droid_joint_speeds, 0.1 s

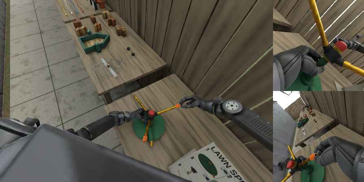R joints 46 50 -76 88 127 -34 9, 472 -99 210, -42 81 -41, 90 30 -32, 8, tips 11 30 103, 21 50 105, 4 50 105, -9 36 47, -18 35 43. L joints 4 20 -34 61 143 -52 -46, 390 38 99, -20 -98 -4, -98 20 -1, 16, tips 14 -25 104, 21 -53 105, 6 -53 105, -9 -36 47, -18 -35 43. Torso joints 912. Base. Camera 121 22 770, 52 19 -83, 33 -94 0

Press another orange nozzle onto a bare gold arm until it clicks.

[0.19, -0.02, 0.07, 0.16, -0.28, -0.17, -0.37, 0.76, 0.011, -0.058, 0.008, -0.002, 0.053, -0.002, 0.000, 0.056, -0.008, 0.002, -0.002, 0.014, -0.005, -0.006, 0.026, 0.00, 0.00, 0.00, 0.00, 0.00, 0.00, 0.00, 0.99, 0.000, 0.000, 0.000, 0.000, 0.000, 0.000, 0.000, 0.000, 0.000, 0.000, 0.000, 0.000, 0.000, 0.000, 0.000, 0.000, 0.000, 0.000, 0.00]
